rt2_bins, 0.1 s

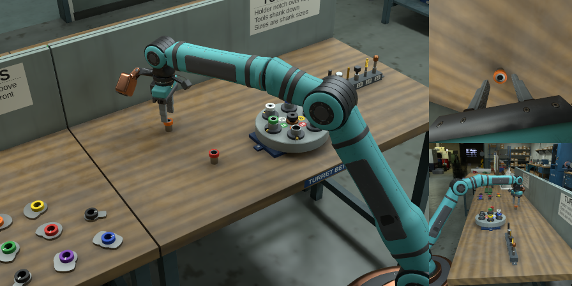R 829 444 65, 1 0 -100, -71 70 0, 48. Base. Camera -675 1038 1102, 72 -37 -59, -47 -88 -3

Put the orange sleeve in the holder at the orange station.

0 128 128 123 128 128 128 143 128 128 128
